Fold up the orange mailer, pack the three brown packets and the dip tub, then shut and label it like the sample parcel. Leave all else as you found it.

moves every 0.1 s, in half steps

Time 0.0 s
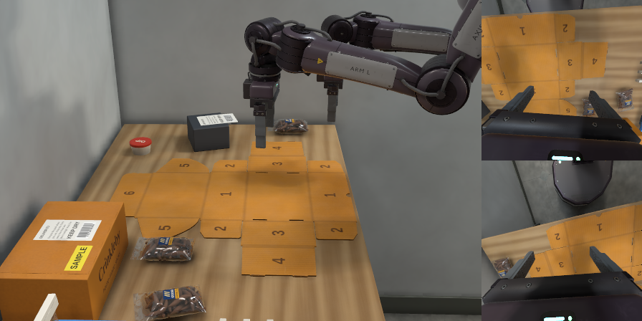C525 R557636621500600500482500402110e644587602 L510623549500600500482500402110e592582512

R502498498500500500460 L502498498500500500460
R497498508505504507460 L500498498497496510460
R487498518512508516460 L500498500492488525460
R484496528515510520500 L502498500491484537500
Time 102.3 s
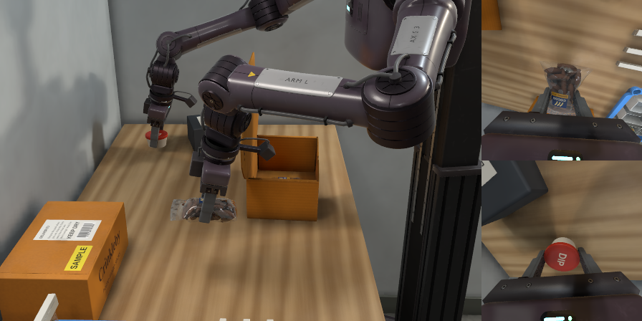C525 R433665652480597516490514402064e517575661 L480641498477596513503514401042e555568444

R516398502497496504500
R530400504497494506500
R553410508496494501500
R569420510494496497500e533462551
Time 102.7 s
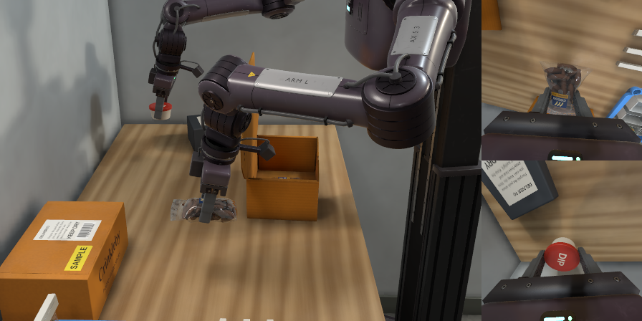C525 R440644652477596513493512401064e524570672 L480641498477596513503514401042e555568444

R579426513494496497500e538442558
R577438511494494497500e544434559
R551464507e526460532
R520488501e505490507
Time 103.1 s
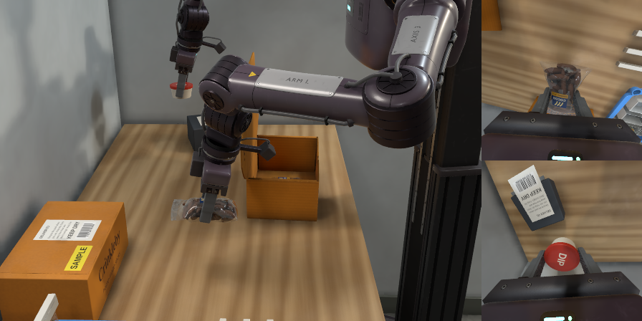C525 R454631655478597510497509400064e533558683 L480641498477596513503514401042e555568444

hold
hold
hold
hold
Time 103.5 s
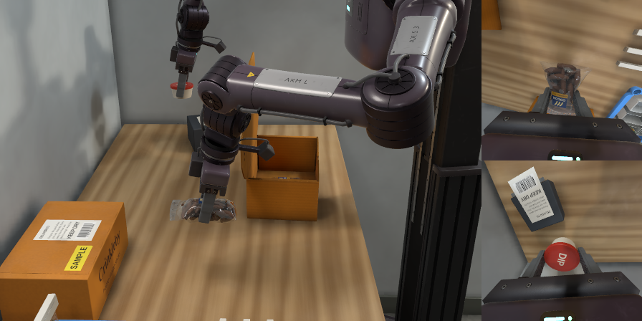C525 R454631654478597509497509400064e533558683 L480641498477596513503514401042e555568444

hold
R504498501
hold
L502500498500500500497
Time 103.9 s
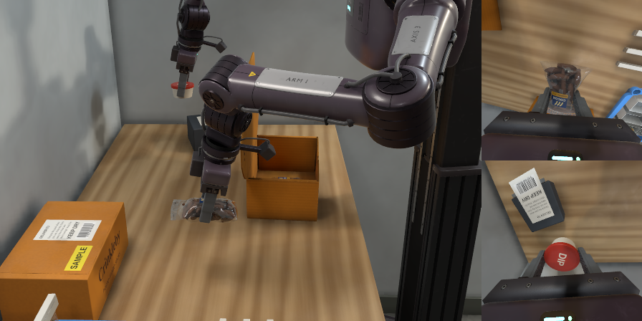C525 R454631655478597509497509400064e533558683 L480641498477596513503514401042e555568444

L502498500500500500496
L502498500500500500509
L502498498500500500497
hold
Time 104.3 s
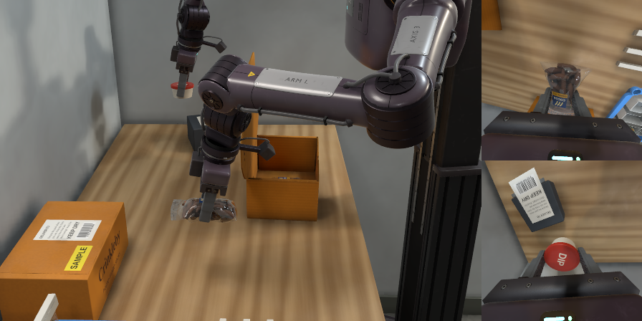C525 R454631654478597509497509400064e533558683 L480641498477596513503514401039e555568444

hold
hold
hold
hold
